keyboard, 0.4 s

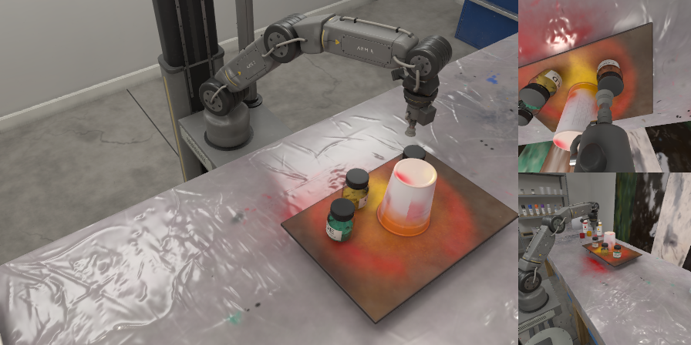R 324 714 840, 0 100 0, 85 0 53, 40. Base. Camera 1812, -2 70 71, 100 4 0

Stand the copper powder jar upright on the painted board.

> a37 r44 w30
